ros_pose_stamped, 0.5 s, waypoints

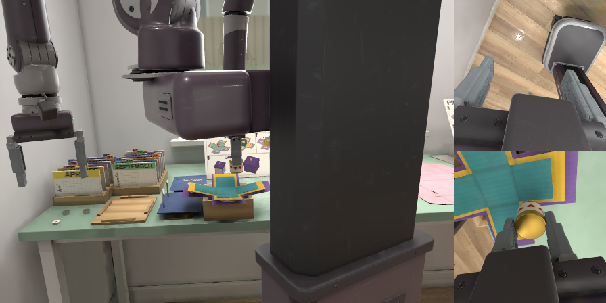R 362 -89 142, 0 -1 -100, 92 -38 0, 40. L 232 382 206, 0 0 -100, 0 -100 0, 94. Base. Camera -424 314 375, 88 -42 -23, -43 -90 -3
right_pose: {position: {x: 0.3618, y: -0.0886, z: 0.1424}, orientation: {x: 0.832, y: 0.555, z: -0.001, w: 0.003}}
right_gripper: {position: 0.0400}
left_pose: {position: {x: 0.2317, y: 0.3817, z: 0.2064}, orientation: {x: -1.000, y: 0.000, z: 0.001, w: 0.000}}
left_gripper: {position: 0.0940}
base: {forward: 0.0000, left: 0.0000, turn_left: 0.000}

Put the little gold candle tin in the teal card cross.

right_pose: {position: {x: 0.3298, y: -0.0372, z: 0.1166}, orientation: {x: 0.836, y: 0.549, z: -0.002, w: -0.003}}
right_gripper: {position: 0.0302}
left_pose: {position: {x: 0.2317, y: 0.3819, z: 0.2062}, orientation: {x: -1.000, y: 0.000, z: 0.001, w: 0.001}}
base: {forward: 0.0002, left: 0.0005, turn_left: 0.000}
